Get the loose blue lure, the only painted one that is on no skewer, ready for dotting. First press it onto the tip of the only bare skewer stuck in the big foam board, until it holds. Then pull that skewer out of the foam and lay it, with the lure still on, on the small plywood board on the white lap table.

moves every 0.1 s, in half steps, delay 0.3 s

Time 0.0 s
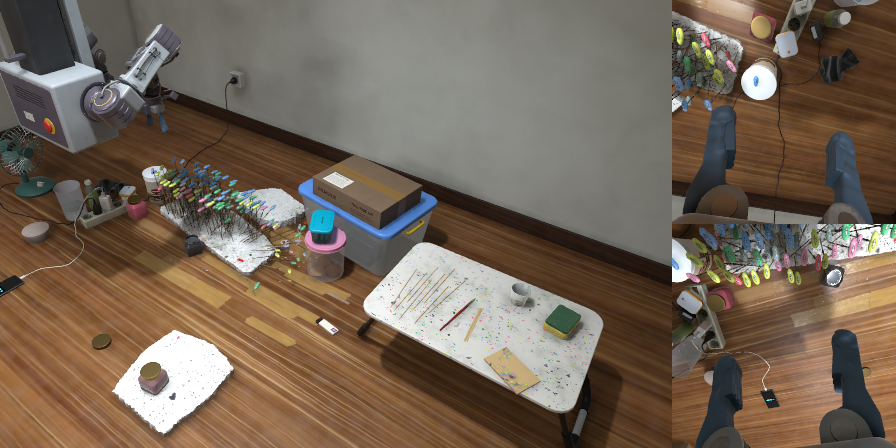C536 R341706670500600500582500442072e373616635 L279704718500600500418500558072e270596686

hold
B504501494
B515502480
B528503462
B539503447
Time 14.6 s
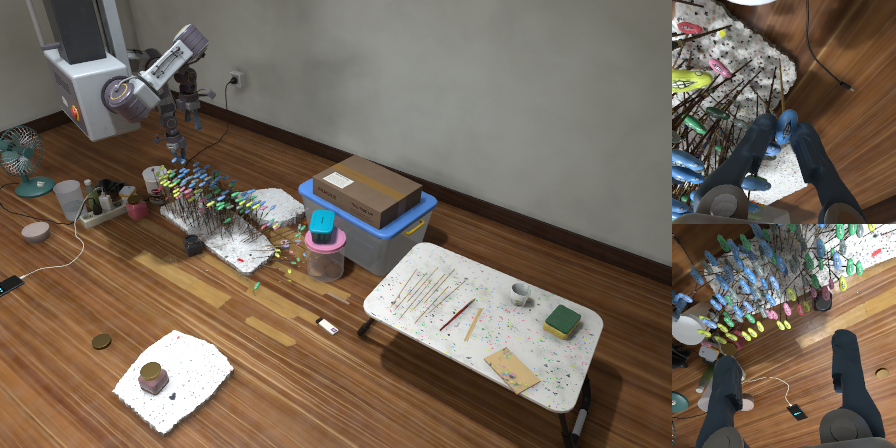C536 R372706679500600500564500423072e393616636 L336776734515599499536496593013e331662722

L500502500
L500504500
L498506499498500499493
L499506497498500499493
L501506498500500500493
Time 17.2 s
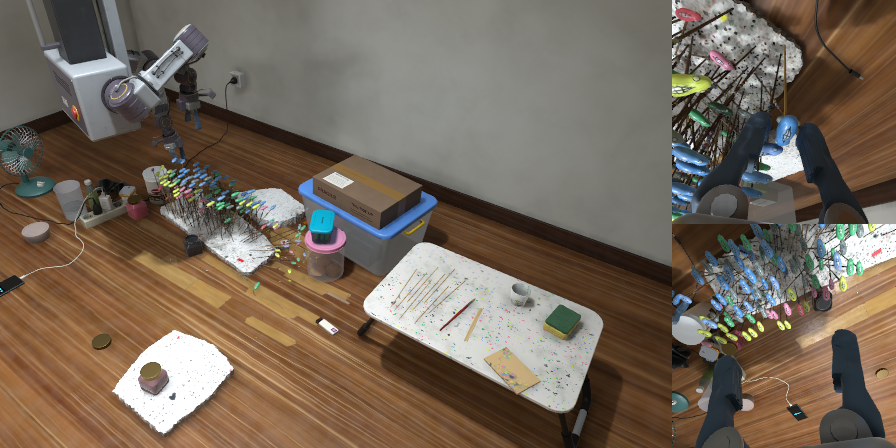C536 R372706679500600500564500423072e393616636 L336777734531595491536497593021e325665727

L497500501479502461500
L497500501481502465500
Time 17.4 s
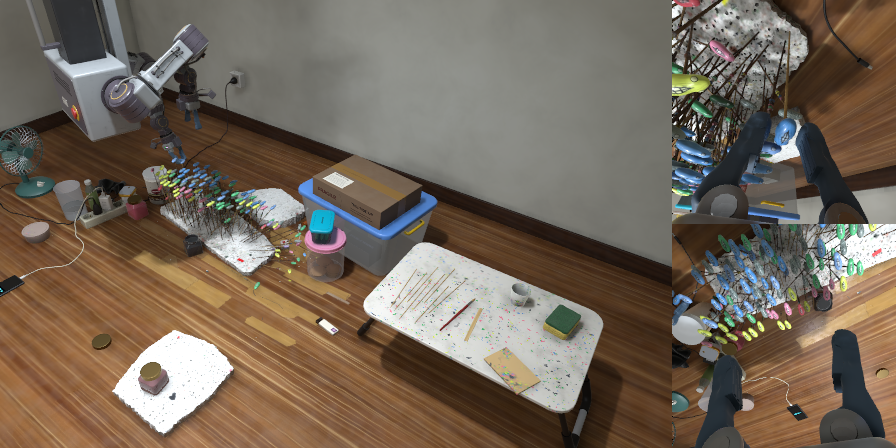C536 R372706679500600500564500423072e393616636 L336777735542590485536499593021e320669730

L497498501487502472500
L498498499492500481500
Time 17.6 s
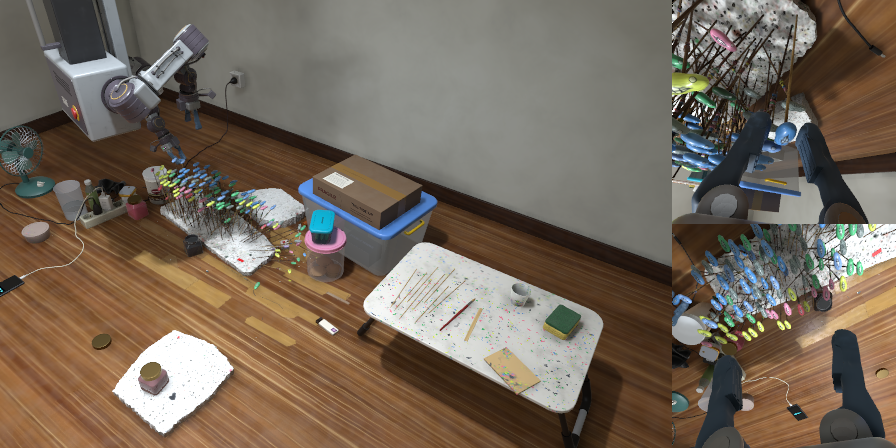C536 R372706679500600500564500423072e393616636 L336777734552583479536501593021e313674732

hold
hold
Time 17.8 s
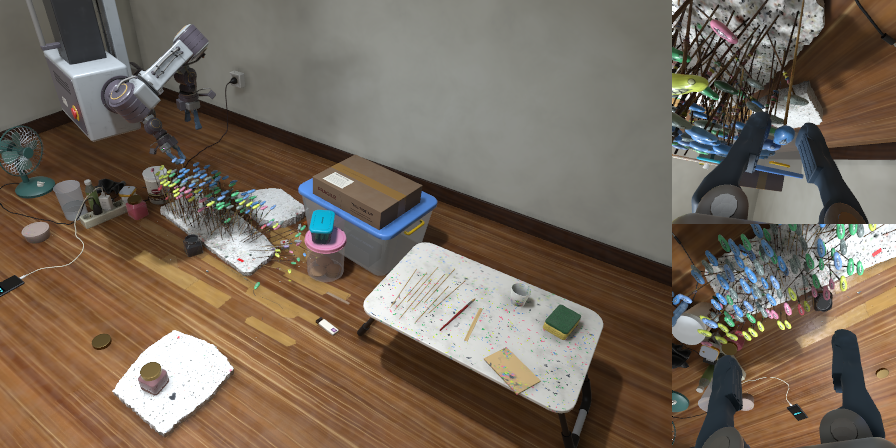C536 R372706679500600500564500423072e393616636 L336777735560576475537502593021e306679732

L500500500499500497500
hold
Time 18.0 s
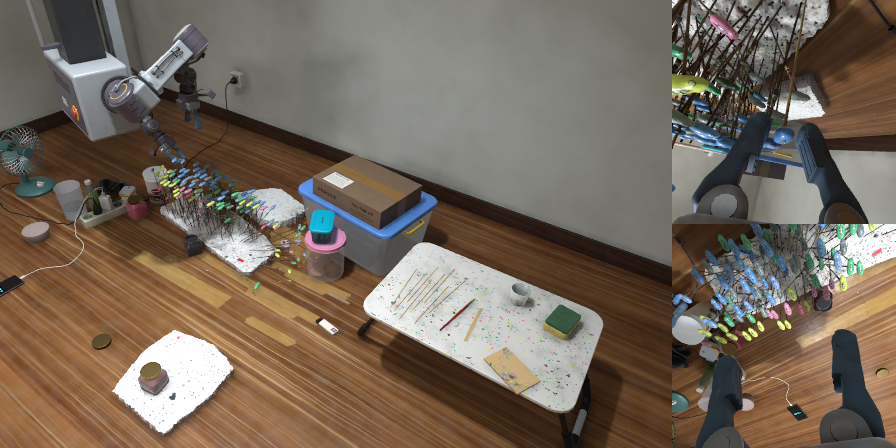C536 R372706679500600500564500423072e393616636 L335777734564572473537502593021e300684732

hold
L500500500500500500490
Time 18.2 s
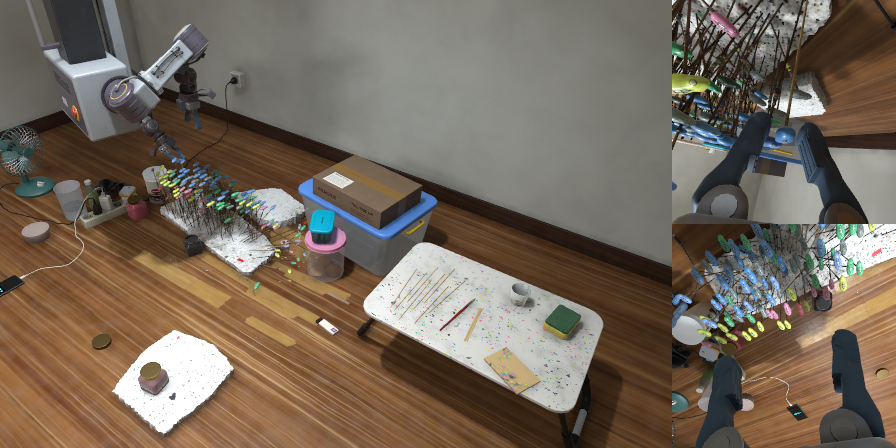C536 R372706679500600500564500423072e393616636 L335777734564571473537502593021e300684732

hold
hold
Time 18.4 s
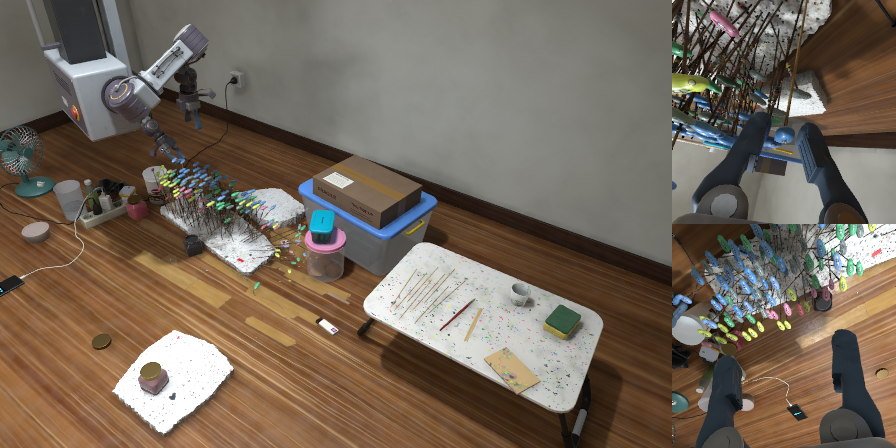C536 R372706679500600500564500423072e393616636 L335777735565571472537502593021e300684731

hold
L500502500500500500495
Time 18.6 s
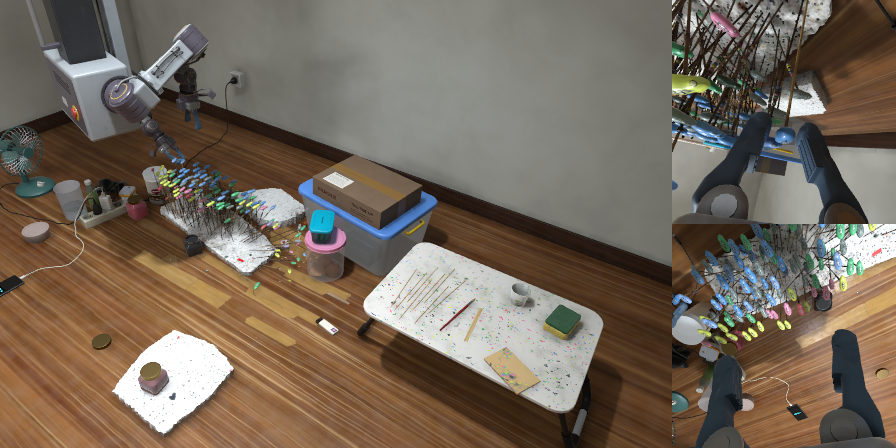C536 R372706679500600500564500423072e393616636 L335777735565571472537502593018e300684731

hold
hold
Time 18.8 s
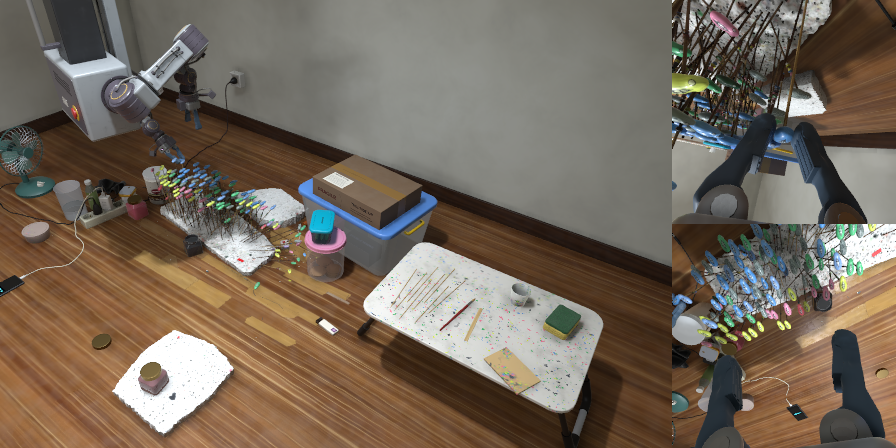C536 R372706679500600500564500423072e393616636 L335777735565571472537502593014e300684731

hold
L498500499499486502500
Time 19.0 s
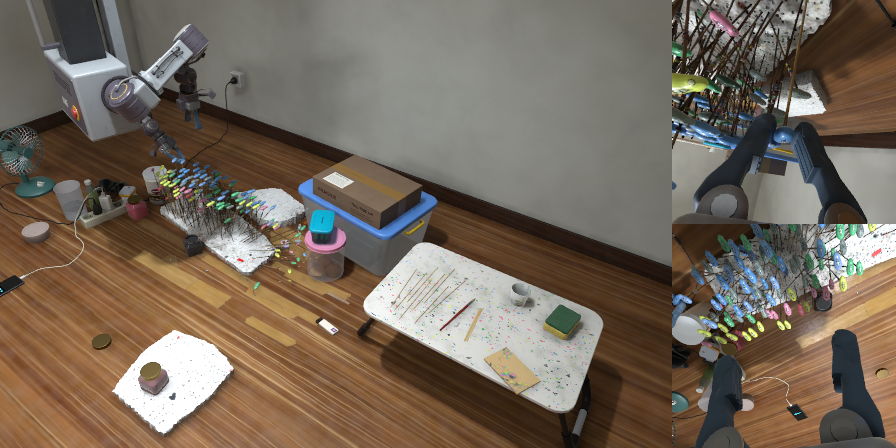C536 R372706679500600500564500423072e393616636 L335777735565571472537502593013e300684731

L499500502497472501505
L498500504496462503500
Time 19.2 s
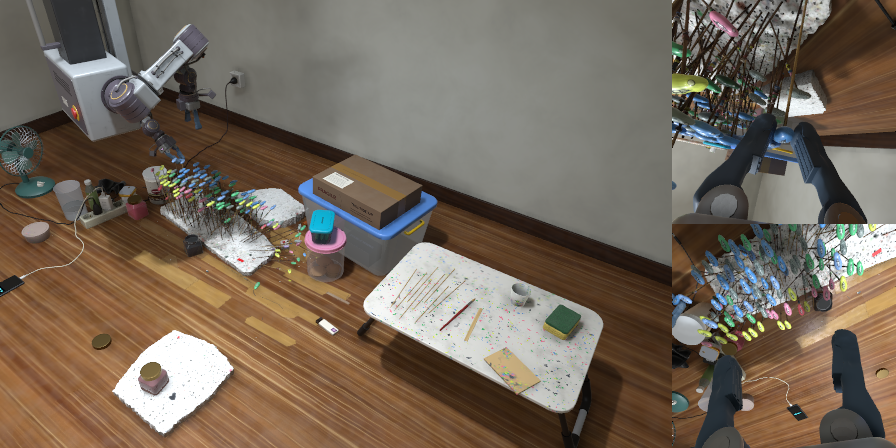C536 R372706679500600500564500423072e393616636 L335777735565571472537502593013e300684731

L497496505496462503500
L496484505499474502500
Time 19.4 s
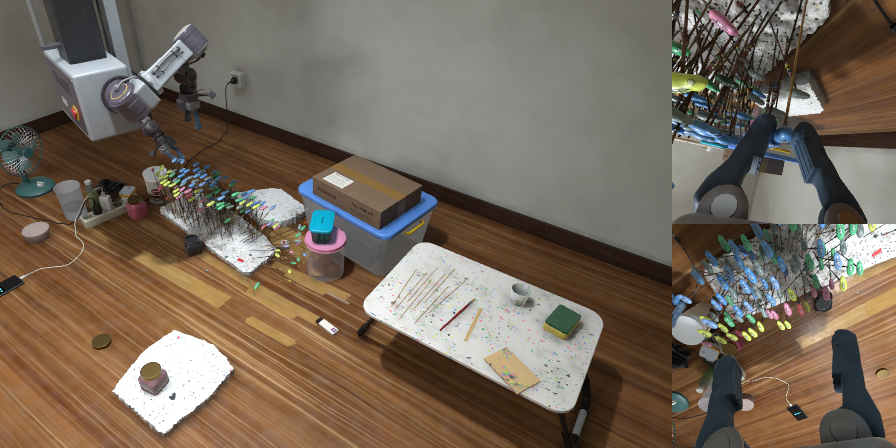C536 R372706679500600500564500423072e393616636 L335777735566571475533503594013e300684731

L497470505
L497454505
